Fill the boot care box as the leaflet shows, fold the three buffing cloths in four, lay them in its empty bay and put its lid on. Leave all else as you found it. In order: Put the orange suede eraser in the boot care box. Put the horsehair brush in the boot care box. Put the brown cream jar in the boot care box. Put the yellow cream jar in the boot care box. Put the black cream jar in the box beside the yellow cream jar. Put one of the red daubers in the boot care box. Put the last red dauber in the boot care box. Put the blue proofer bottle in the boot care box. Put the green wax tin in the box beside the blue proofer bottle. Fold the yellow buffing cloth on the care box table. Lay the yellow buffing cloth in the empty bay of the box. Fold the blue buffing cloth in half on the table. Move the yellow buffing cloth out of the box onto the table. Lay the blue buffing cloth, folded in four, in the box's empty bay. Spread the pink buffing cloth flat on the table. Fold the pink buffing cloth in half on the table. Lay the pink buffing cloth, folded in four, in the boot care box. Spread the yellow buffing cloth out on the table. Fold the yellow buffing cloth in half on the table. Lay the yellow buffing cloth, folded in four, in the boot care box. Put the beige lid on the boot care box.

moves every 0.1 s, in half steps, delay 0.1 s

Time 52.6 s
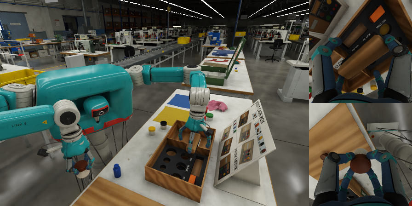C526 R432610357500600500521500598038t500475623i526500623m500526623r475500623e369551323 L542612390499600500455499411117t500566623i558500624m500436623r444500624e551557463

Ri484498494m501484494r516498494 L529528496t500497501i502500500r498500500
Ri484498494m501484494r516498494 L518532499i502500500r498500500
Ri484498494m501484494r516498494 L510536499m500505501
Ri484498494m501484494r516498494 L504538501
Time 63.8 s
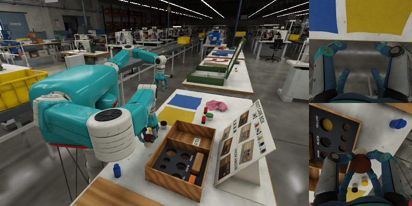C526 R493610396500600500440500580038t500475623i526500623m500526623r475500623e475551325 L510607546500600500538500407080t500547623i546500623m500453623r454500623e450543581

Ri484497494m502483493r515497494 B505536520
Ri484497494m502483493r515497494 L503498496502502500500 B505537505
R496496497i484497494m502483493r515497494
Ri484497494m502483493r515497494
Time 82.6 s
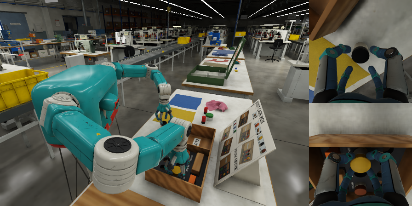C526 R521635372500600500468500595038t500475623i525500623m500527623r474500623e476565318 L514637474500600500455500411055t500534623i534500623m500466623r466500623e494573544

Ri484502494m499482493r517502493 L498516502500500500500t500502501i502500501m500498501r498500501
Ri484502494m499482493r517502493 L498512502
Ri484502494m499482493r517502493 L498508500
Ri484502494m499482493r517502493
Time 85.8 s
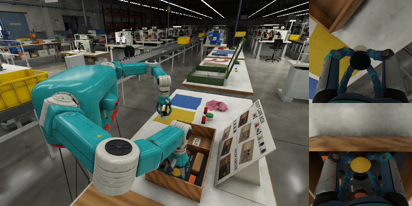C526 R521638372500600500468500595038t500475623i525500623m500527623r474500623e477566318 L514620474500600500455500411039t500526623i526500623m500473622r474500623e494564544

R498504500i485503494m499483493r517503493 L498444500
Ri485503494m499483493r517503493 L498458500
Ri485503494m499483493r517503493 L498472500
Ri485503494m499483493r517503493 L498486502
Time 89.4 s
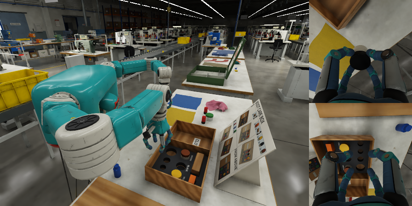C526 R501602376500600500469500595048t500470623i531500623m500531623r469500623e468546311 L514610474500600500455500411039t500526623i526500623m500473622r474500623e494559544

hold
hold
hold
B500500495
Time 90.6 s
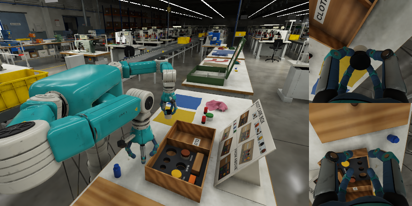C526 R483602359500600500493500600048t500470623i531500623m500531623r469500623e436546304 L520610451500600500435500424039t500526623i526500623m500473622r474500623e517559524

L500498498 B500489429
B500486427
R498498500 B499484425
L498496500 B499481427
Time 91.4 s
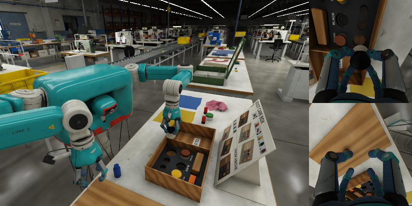C526 R444602339500600500536500593048t500470623i531500623m500531623r469500623e378546310 L517610407500600500409500459039t500526623i526500623m500474622r474500623e546559474

B502468433
B504466441
B505464454
L502498502 B506462474
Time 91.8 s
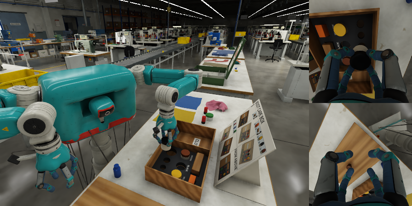C526 R424602336500600500554500584048t500470623i531500623m500531623r469500623e354546321 L509610388500600500402500479039t500526623i526500623m500474622r474500623e551559448

B505460485
B504459493
R499496504 B503459496
hold
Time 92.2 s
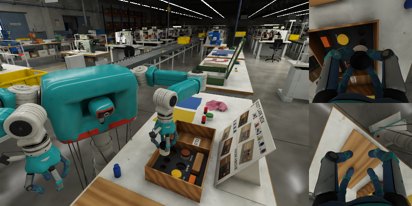C526 R422602335500600500557500582048t500470623i531500623m500531623r469500623e350546323 L508610384500600500402500482039t500526623i526500623m500474622r474500623e552559443

hold
R500498500
Li484499493m500515495r517499493
hold
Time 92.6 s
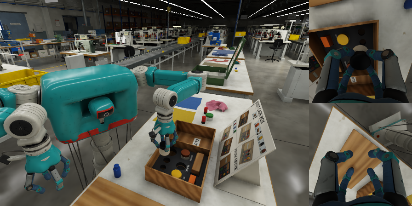C526 R422602335500600500557500582048t500470623i531500623m500531623r469500623e351546323 L508610384500600500402500482039t500526623i526500623m500473622r474500623e552559443

hold
L508498503500498500500 B500500500
L518502504500496500500
L529504508500494500500
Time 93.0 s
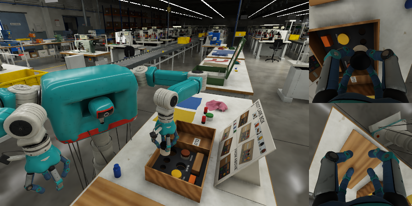C526 R421602336500600500558500582048t500470623i531500623m500531623r469500623e349546324 L509611384500600500402500482039t500526623i526500623m500473623r474500623e552559443

R502496502 L549506513500490500500
R506498501 L561514514500488500500
L561516514500486500500
R495496503 L549522513500488500500
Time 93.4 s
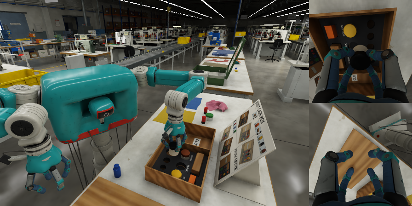C526 R422602336500600500557500582048t500470623i531500623m500531623r469500623e351546323 L520614387500600500404500474039t500526623i526500623m500473623r474500623e555560450

L537528507500492500500
R496498499 L526536502
L516538502
L506540503
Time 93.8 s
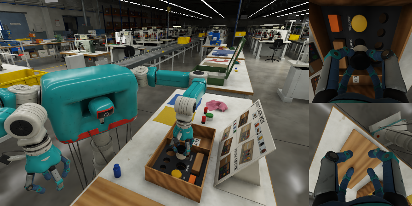C526 R422602335500600500557500582048t500470623i531500623m500531623r469500623e350546323 L528622388500600500405500469039t500526623i526500623m500473623r474500623e557564455

L500540502
L500540502
L498538502
L498528502
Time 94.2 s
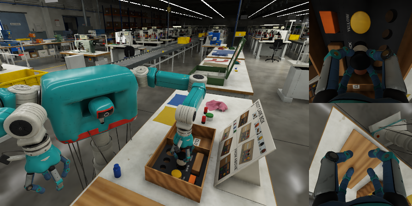C526 R422602335500600500557500582048t500470623i531500623m500531623r469500623e350546323 L529630388500600500405500469039t500526623i526500623m500473623r474500623e557568455

L500518502
L500508500
hold
hold
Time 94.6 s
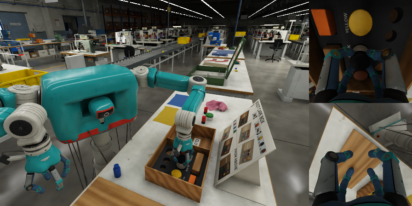C526 R422602335500600500557500582048t500470623i531500623m500531623r469500623e350546323 L529634388500600500405500469039t500526623i526500623m500473623r474500623e556571455

hold
hold
L497498504
L497502504
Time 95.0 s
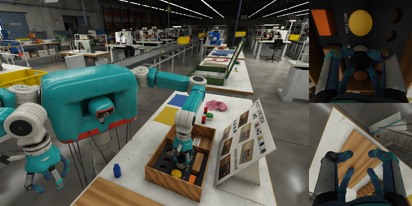C526 R422602335500600500557500582048t500470623i531500623m500531623r469500623e350546323 L528634388500600500405500469039t500526623i526500623m500473623r474500623e556571455

L499504504
L500504502
L500506500
L500506500
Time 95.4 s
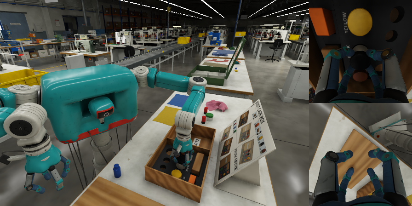C526 R422602335500600500557500582048t500470623i531500623m500531623r469500623e350546323 L528636388500600500405500469039t500526623i526500623m500473623r474500623e556571455

L500506502
L498506502
L498508502
L498506502
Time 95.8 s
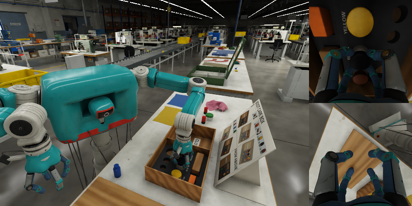C526 R422602335500600500557500582048t500470623i531500623m500531623r469500623e350546323 L528638388500600500405500469039t500526623i526500623m500473623r474500623e556573455

L500506502
L500504502
hold
L498498500
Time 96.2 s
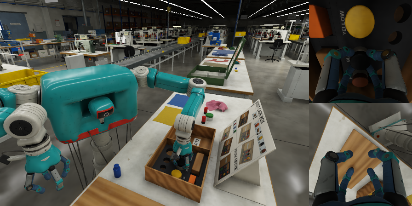C526 R422602335500600500557500582048t500470623i531500623m500531623r469500623e350546323 L528640388500600500405500469039t500526623i526500623m500473623r474500623e556573455

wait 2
Lt500492497i488499496m500512496r513499495
L500498502t500497499i496500499m500504499r505500499
Lt500501500i501500500m500499500r499500500
Lt500502500i502500500m500498500r498500500
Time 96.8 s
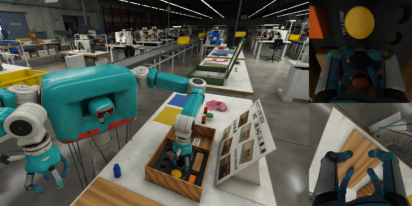C526 R422602335500600500557500582048t500470623i531500623m500531623r469500623e350546323 L528640388500600500405500469039t500526623i527500623m500473623r474500623e556574455

Lt500503500i503500500m500497500r497500500
Lt500503500m500497500r497500500
Lm500498500
Lt500502500i501500500r498500500
Li501500500m500499500r498500500
Lt500501500i501500500
Li501500500
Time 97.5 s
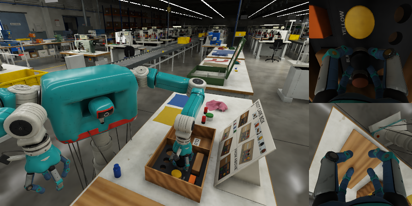C526 R422602335500600500557500582048t500470623i531500623m500531623r469500623e350546323 L528640388500600500405500469049t500531623i531500623m500469623r469500623e556574455

hold
hold
hold
L500488502
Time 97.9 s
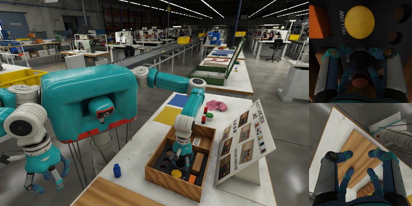C526 R422602335500600500557500582048t500470623i531500623m500531623r469500623e350546323 L528640388500600500405500469049t500531623i531500623m500469623r468500623e556574455

L500480502
L498474500
L498472502t500497500i497500500m500503500r503500500
L498468502t500497500i495500499m500505499r506500499
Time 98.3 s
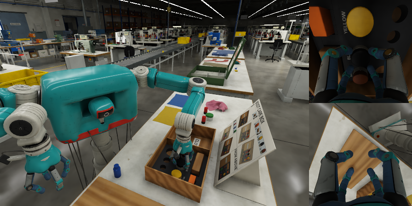C526 R422602335500600500557500582048t500470623i531500623m500531623r469500623e350546323 L528636388500600500405500469049t500531623i531500623m500469623r468500623e556571455

L500464502t500498500i498500500m500502500r503500500
L500452500t500496499i494500499m500505499r506500498
L500440502t500500501i501500500m500500501r499500500
L504428513t500501500
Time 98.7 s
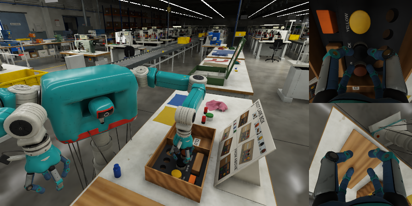C526 R422602335500600500557500582048t500470623i531500623m500531623r469500623e350546323 L529627388500600500405500469041t500527623i527500623m500473622r474500622e557566455

L511424526500498500500
L526440548498490500500m500499500
L537466570500482500500
L543488581500480500500
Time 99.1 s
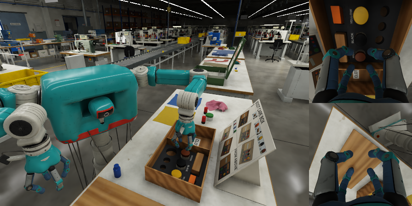C526 R422602335500600500557500582048t500470623i531500623m500531623r469500623e350546323 L532615394500600499406500466044t500529623i529500623m500472623r472500623e558560462

L545496583500480500500
L545498585500480500500e497472594
L545498583500482500500
L545498585502482500500
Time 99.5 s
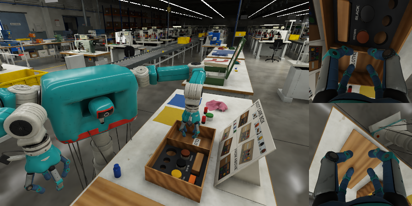C526 R422602335500600500557500582048t500470623i531500623m500531623r469500623e350546323 L541614411500600499412500452044t500529623i529500623m500471623r471500623e560555482

L545496585502482500500
L543496583500482500500
L545498583500482500500
L545498583500482500500
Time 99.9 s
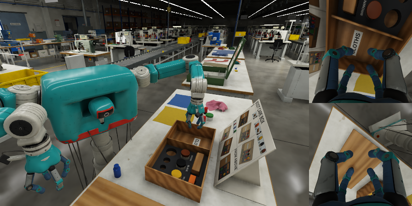C526 R422602335500600500557500582048t500470623i531500623m500531623r469500623e350546323 L553614431500600500421500439044t500529623i529500623m500471623r471500623e553547506

L545498583500480500500
L545498583500482500500
L543498583500482500500
L545496583500482500500
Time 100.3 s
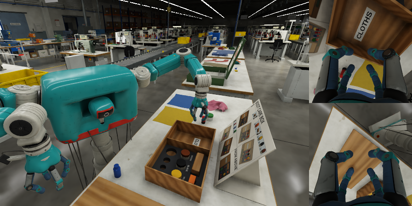C526 R422602335500600500557500582048t500470623i531500623m500531623r469500623e350546323 L563614449500600499430499429044t500529623i529500623m500471623r471500623e544539519

L545496583502482500500
L545498583502480500500
L545498583500480498500
L543498581500482498500
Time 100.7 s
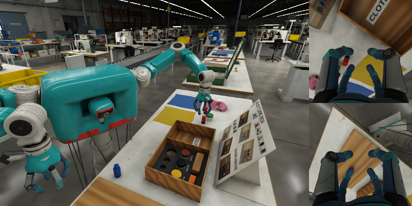C526 R422602335500600500557500582048t500470623i531500623m500531623r469500623e350546323 L573614467500600500441499419044t500529623i529500623m500471623r471500623e536533525

L541498580500484500500
L537504570500484500500e486496514
L531512557500484500500
L523522539500490500500
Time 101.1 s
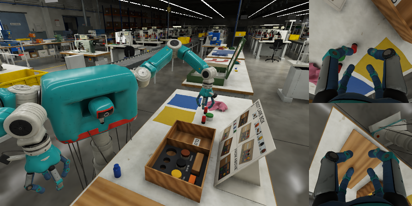C526 R422602335500600500557500582048t500470623i531500623m500531623r469500623e350546323 L582615483500600499452499412044t500529623i529500623m500471623r471500623e533531528

L513532526
L506538513
L503540506
L502542502
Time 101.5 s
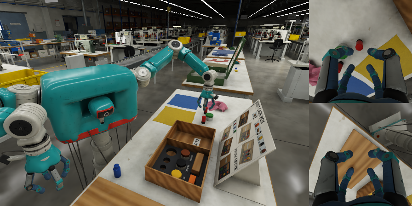C526 R422602335500600500557500582048t500470623i531500623m500531623r469500623e350546323 L585622488500600499455499411044t500529623i529500623m500471623r471500623e535533527

L500540502
L498532502
L500520500
L500508500
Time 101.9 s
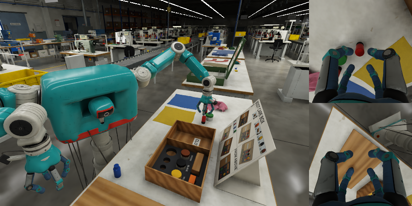C526 R422602335500600500557500582048t500470623i531500623m500531623r469500623e350546323 L585630488500600499454499411044t500529623i529500623m500471623r471500623e537535525

hold
hold
L500504502
L500512502500498500500
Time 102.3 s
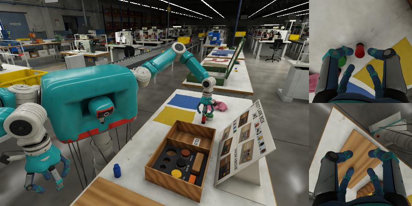C526 R422602335500600500557500582048t500470623i531500623m500531623r469500623e350546323 L585631488500600499454500411044t500529623i529500623m500471623r471500623e538535525

L499518504
L499522504t500498500i498500500m500502500r502500500
L500522502t500497499i496500499m500506498r505500499
L500520502t500498500i498500500m500502500r502500500
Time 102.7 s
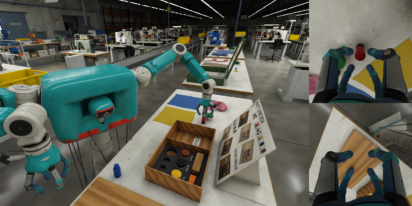C526 R422602335500600500557500582048t500470623i531500623m500531623r469500623e350546323 L585636488500600500455500411043t500528623i528500623m500472623r472500623e540538523

L500516502t500497500i495500499m500505499r505500499
L500512502t500500501i500500501m500498501r499500501
L500506500t500497499i495500499m500505499r505500499
Lt500501501i502500501m500498501r498500501
